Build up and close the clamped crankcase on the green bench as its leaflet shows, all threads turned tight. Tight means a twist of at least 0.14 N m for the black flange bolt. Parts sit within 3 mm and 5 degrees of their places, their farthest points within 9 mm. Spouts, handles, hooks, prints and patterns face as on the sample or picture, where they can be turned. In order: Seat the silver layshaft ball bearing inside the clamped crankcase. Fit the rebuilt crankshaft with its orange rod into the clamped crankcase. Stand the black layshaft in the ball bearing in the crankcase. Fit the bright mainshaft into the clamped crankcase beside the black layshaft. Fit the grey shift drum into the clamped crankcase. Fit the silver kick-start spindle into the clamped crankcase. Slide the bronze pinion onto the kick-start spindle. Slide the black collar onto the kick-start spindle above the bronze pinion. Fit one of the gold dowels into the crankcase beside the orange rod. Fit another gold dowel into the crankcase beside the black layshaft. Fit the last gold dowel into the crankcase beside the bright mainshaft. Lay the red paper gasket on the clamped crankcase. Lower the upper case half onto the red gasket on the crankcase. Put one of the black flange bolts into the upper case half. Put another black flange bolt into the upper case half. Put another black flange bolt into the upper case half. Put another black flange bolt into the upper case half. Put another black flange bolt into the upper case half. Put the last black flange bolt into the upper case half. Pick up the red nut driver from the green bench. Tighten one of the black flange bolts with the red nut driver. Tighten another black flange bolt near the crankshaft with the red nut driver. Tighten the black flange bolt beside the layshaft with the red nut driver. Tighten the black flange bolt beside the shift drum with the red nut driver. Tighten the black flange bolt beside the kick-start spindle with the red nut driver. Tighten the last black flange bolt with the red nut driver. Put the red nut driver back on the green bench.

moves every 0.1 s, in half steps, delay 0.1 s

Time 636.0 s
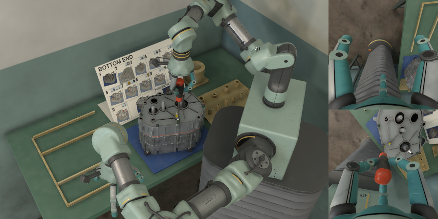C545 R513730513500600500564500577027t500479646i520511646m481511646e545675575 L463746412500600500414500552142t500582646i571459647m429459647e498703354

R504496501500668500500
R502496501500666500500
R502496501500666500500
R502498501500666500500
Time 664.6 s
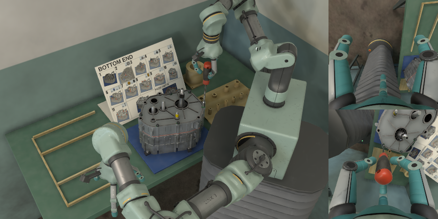C545 R540730537500600500456500590037t500473647i523513647m477513646e575682597 L463745413500600500414500552142t500582646i571459647m429459647e498703354

R504500501500332500500
R503500499500332500500
R503498499500340500500t500505500i496498500m503498500
R502498501500382500500m504498500
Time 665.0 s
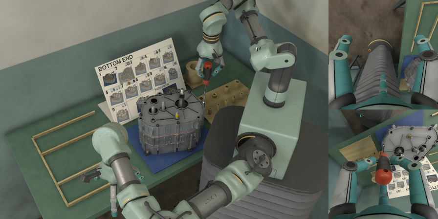C545 R540730537500600500401500510036t500474647i523513647m478513646e575682597 L463745413500600500414500552142t500582646i571459647m429459647e498703354

Rt500506500i496498500m504498500
R502498501500470500500i496498500m504497500
Rt500503498i496498498m503498498
Rt500507497i491495496m509495496
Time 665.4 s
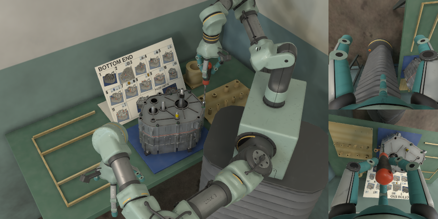C545 R540730537500600500402500481029t500478647i520512647m480512647e575683597 L463745413500600500414500552142t500582646i571459647m429459647e498703354

Rt500511495i487492493m514492493
hold
hold
Ri487493494
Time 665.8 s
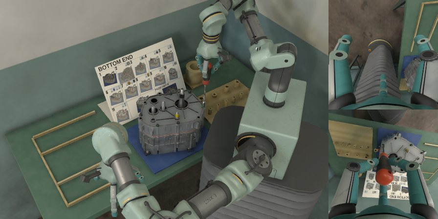C545 R540730537500600500402500480027t500480646i519511646m481511646e575683597 L463745413500600500414500552142t500582646i571459647m429459647e498703354

hold
Rm513493494
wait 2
R504498499500550500500e503496499
R504498499500600500500
R504498499500642500500
R502496501499658502500
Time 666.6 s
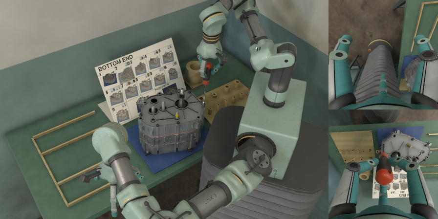C545 R540730537500600500402500519027t500480646i519510646m481511646e575682597 L463745413500600500414500552142t500582646i571459647m429459647e498703354

R502496501499664502500
R502496501499666502500e500500500
R503496499500666500500
R503496499500666500500
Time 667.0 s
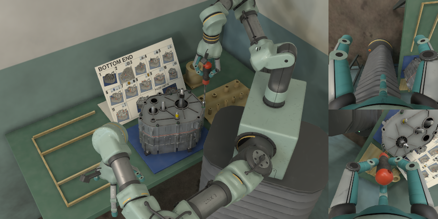C545 R540730538500600500452500588027t500480646i519510646m481511646e575682597 L463745413500600500414500552142t500582646i571459647m429459647e498703354

R503496499500666500500
R502496501500668500500e500500500
R504498501499668502500
R504498501499668502500i486494494
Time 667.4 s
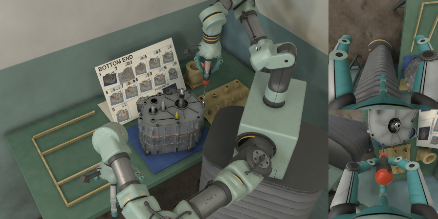C545 R540730537500600500527500596027t500480646i519510646m481511646e575683597 L463745413500600500414500552142t500582646i571459647m429459647e498703354

R504498499499666502500
R503496499500666500500
R503496499500668500500e498498499
R502496501500668500500
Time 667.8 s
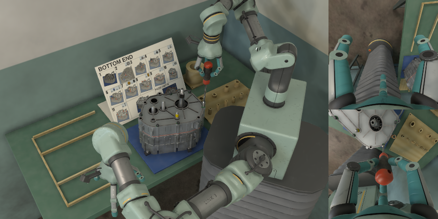C545 R540730537500600500596500528027t500480646i519511646m481511646e575683597 L463745413500600500414500552142t500582646i571459647m429459647e498703354

R503498499500668500500
R504498499500666500500
R504498499500666500500e498498499
R504496501500666500500
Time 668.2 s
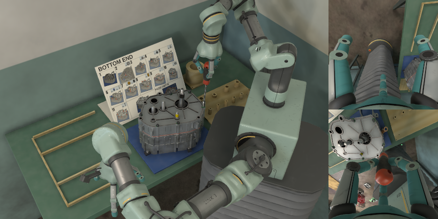C545 R540730537500600500588500452027t500480646i519511646m481511646e575683597 L463745413500600500414500552142t500582646i571459647m429459647e498703354

R502496501500668500500
R502496501499668502500
R503496499499668502500
R503498499499666502500
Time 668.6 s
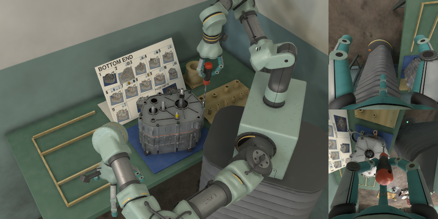C545 R540730538500600500507500400027t500480646i519511646m481511646e575683597 L463745413500600500414500552142t500582646i571459647m429459647e498703354

R503498499500666500500e498498499
R503498499498658499500t500507497i489496495m510495495
R503496499498618499500t500502499i496499499m503498499
R502496501500570500500t500499500i501500500m499500500
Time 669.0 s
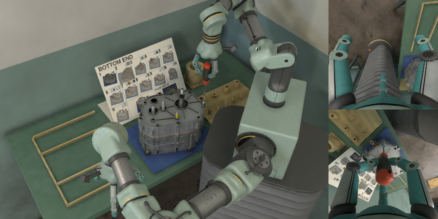C545 R540730537500600500436500423027t500480646i519511646m481511646e574683597 L463745413500600500414500552142t500582646i571459647m429459647e498703354

Rt500498500i502501500m498501500
R504498501t500497500i503502500m497502500
Rt500497500
Rt500497500
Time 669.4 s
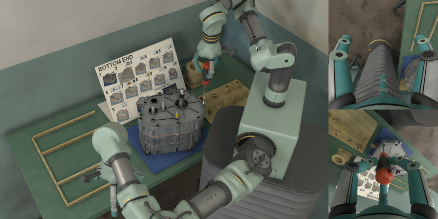C545 R540730537500600500422500438034t500476646i522513647m478513646e574683597 L463745413500600500414500552142t500582646i571459647m429459647e498703354

Rt500498500
R503498499500492500500t500498500
R502498501500450500500
R502498501500402500500m499500500
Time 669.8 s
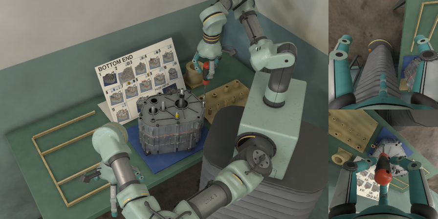C545 R540730537500600500423500436037t500474646i523513647m477514647e575683597 L463745413500600500414500552142t500582646i571459647m429459647e498703354

R502498501500362500500
R503498499500344500500
R503498499500336500500
R504498499500334500500e503498499
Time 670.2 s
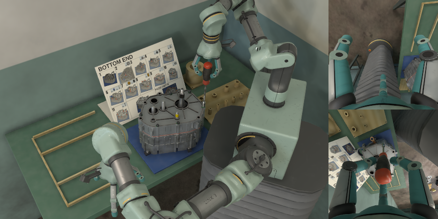C545 R540730537500600500482500402038t500473646i523513647m477514647e574683597 L463745413500600500414500552142t500582646i571459647m429459647e498703354

R504498501500332500500
R504498501500332500500
R502498501500332500500
R502498501500332500500
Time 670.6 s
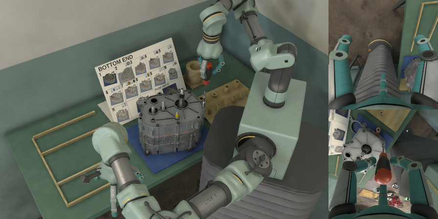C545 R540730537500600500573500432038t500473646i523513647m476514647e575683597 L463745413500600500414500552142t500582646i571459647m429459647e498703354

R503498499500332500500e500496500
R503498499500334500500
R504498499500334500500
R504500501500334500500
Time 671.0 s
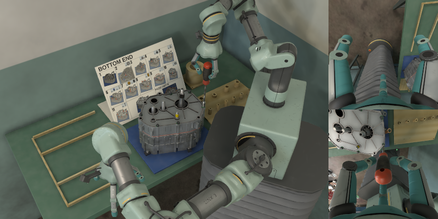C545 R540730537500600500600500504038t500473646i523513647m476514647e575683597 L463745413500600500414500552142t500582646i571459647m429459647e498703354

R504500501500332500500
R502500501500332500500e503496499
R502498501500332500500
R503498499499332502500
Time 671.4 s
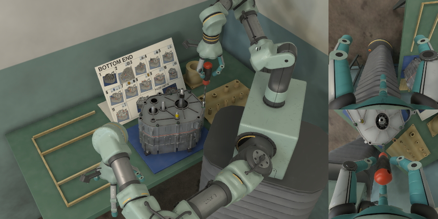C545 R540730537501600500560500580038t500473646i523513647m476514647e575683597 L463745413500600500414500552142t500582646i571459647m429459647e498703354

R503498499499332502500
R503498499500332500500
R502498501500332500500
R502498501500332500500
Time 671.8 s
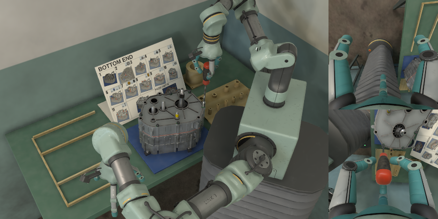C545 R540730537500600500474500597038t500473646i523513647m476514647e575682597 L463745413500600500414500552142t500582646i571459647m429459647e498703354

R502498501500334500500e502498501
R504498501500334500500
R504498501500334500500
R504498499500340500500t500504500i496498500m504498500
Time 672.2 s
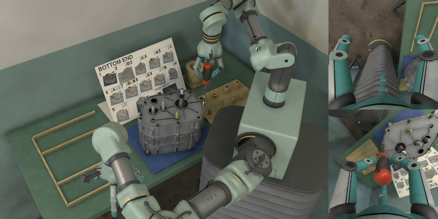C545 R540730537500600500409500541038t500473646i523513647m476514647e575682597 L463745413500600500414500552142t500582646i571459647m429459647e498703354

R503498499500382500500t500505500
R502498501500430500500i495498500m504497500
R502498501t500504500i496498500m504497500
Rt500503499i495497498m505497498
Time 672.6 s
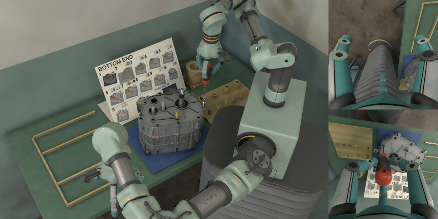C545 R540730537500600500402500481030t500477647i520512647m479512647e575682597 L463745413500600500414500552142t500582646i571459647m429459647e498703354

Rt500507497i491494495m510495495
Rt500510495i487492493m514493493
hold
hold
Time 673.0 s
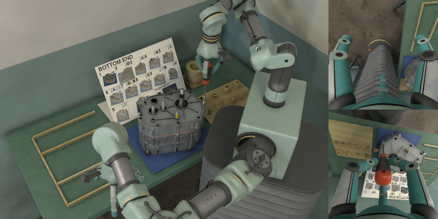C545 R540730537500600500402500478027t500479646i518510646m481511646e575683597 L463745413500600500414500552142t500582646i571459647m429459647e498703354

R503498499500550500500
R503498499500600500500e501496498
R503498499500642500500
R504496501500658500500
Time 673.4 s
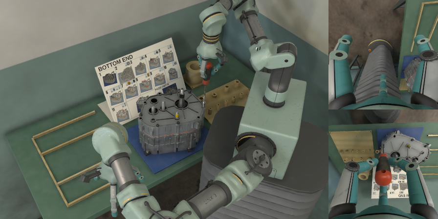C545 R540730537500600500400500507027t500479646i519510646m481511646e575683597 L463745413500600500414500552142t500582646i571459647m429459647e498703354

R504496501500664500500
R504496501500666500500
R503496499500668500500
R503496499500668500500e498498499
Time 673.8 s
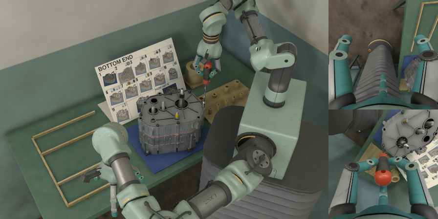C545 R540730538500600500441500581027t500479646i519510646m481511646e575682597 L463745413500600500414500552142t500582646i571459647m429459647e498703354

R503496499500668500500
R503496499500666500500
R504496499500666500500
R504496501500668500500
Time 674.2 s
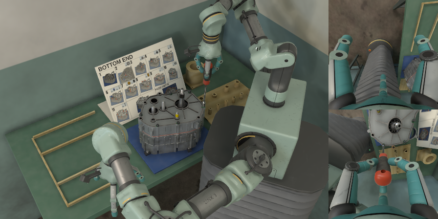C545 R540730537500600500537500593027t500479646i519510646m481511646e575683597 L463745413500600500414500552142t500582646i571459647m429459647e498703354

R504498501500668500500m512492494e500502500
R502498501500668500500
R503498499500668500500
R503496499500668500500
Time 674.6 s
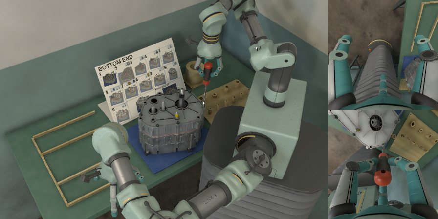C545 R540730538500600500592500540027t500479646i518510646m481511646e575683598 L463745413500600500414500552142t500582646i571459647m429459647e498703354

R503496499500668500500e498498499
R502496501500666500500
R503498499500666500500
R503498499500668500500
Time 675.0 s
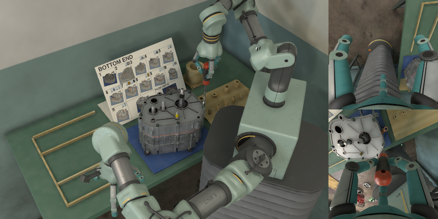C545 R540730537500600500588500453027t500479646i518510646m481511646e575683598 L463745413500600500414500552142t500582646i571459647m429459647e498703354

R504498499500668500500
R504496501500668500500e499500497
R504496501500668500500
R502496501500668500500
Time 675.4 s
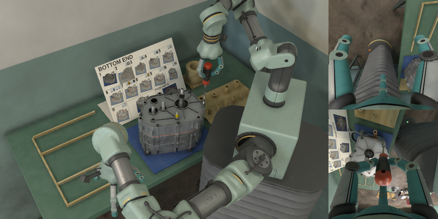C545 R540730537500600500518500402027t500479646i518510646m481511646e574683598 L463746413500600500414500552142t500582646i571459647m429459647e498703354

R503498499500668500500
R503498499500658500500t500507497i490495495m509494495e498500499
R503498499500618500500t500502499i497498499m503498499
Rt500499500i501500500m499500500
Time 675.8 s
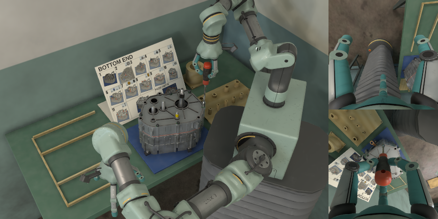C545 R540730537500600500436500423028t500478646i518510646m481511646e574684598 L463745413500600500414500552142t500582646i571459647m429459647e498703354

Rt500498500i502501500m498501500
Rt500497500i503502500m497502500
hold
Ri502502500
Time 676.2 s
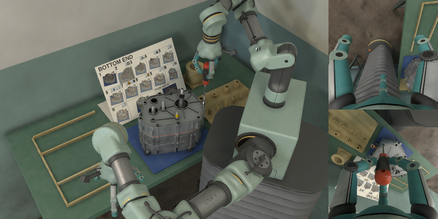C545 R540730537500600500422500437035t500475646i522512646m478513646e574683597 L463745413500600500414500552142t500582646i571459647m429459647e498703354

Rt500499500
R504498501500492500500i501501500
R504498501500450500500t500499500
R504498501500402500500
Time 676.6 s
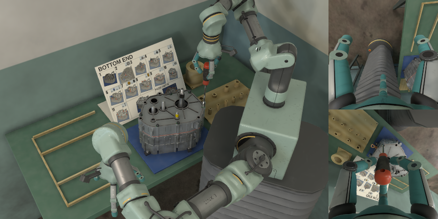C545 R540730537500600500423500436037t500474646i523513646m477513647e574683597 L463745413500600500414500552142t500582646i571459647m429459647e498703354

R502498501500364500500
R503498499500344500500
R503498499500336500500
R503498499500334500500e502496501
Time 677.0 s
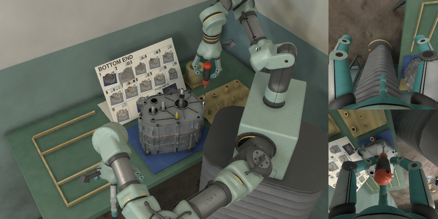C545 R540730537500600500482500402037t500473646i523513646m477513647e574683597 L463745413500600500414500552142t500582646i571459647m429459647e498703354

R503498499500332500500
R502498501500332500500
R504498501500332500500
R504498501500334500500
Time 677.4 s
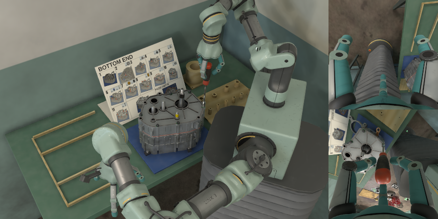C545 R540730537500600500566500425037t500473646i523513646m477513647e575683597 L463745413500600500414500552142t500582646i571459647m429459647e498703354

R504498501500334500500
R502498501500332500500e503496499
R503498499500332500500
R503498499500332500500
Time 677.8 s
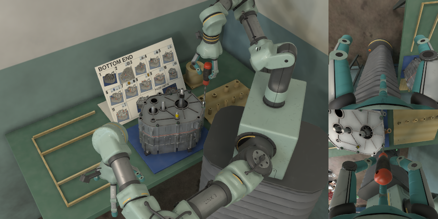C545 R540730538500600500600500504037t500473646i523513646m477513647e575683597 L463746413500600500414500552142t500582646i571459647m429459647e498703354

R503498499500332500500
R502498501500332500500
R502498501500332500500
R504498501500334500500e502498501
